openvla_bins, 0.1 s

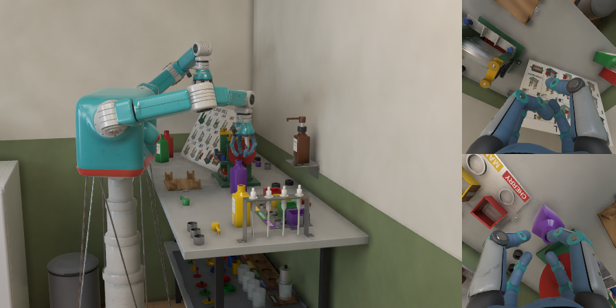R 48 -3 2344, -1 98 20, -32 -20 93, 35, tips 0 -25 123, 24 0 123, 0 24 123, -24 0 123. L -126 -255 2661, -1 98 21, -100 1 -6, 33, tips 0 22 123, -15 0 95, 0 -24 123, -29 0 123. Base. Camera 646, 0 -98 -21

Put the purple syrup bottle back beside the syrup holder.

121 124 116 128 128 128 148 128 124 128 132 128 128 128 132 128 124 128 128 128 128 128 128 128 128 66 128 128 128 128 128 128 128 128 128 128 128 128 128 128 128
